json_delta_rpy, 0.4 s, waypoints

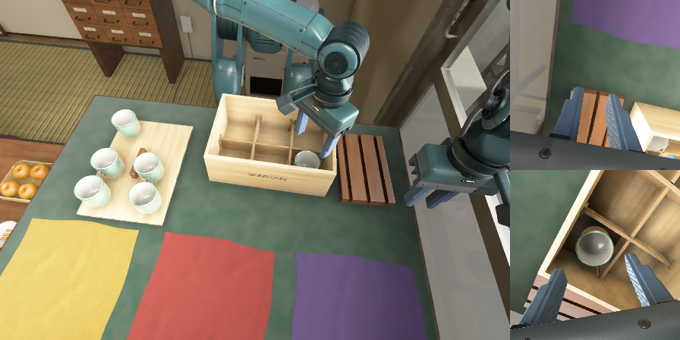R 461 144 886, 1 -1 -100, -73 -69 0, 66. L 593 324 923, 0 0 -100, 0 -100 0, 26. Base. Camera 828 56 1342, -52 -5 -85, -12 99 2

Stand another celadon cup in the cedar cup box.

{"right": {"position": {"x": 23.7, "y": -144.1, "z": 11.4}, "grip": 0.63}, "left": {"position": {"x": 0.1, "y": -0.1, "z": 0.0}}, "base": {"forward": 0.1, "left": 0.1, "turn_left": 0.0}}
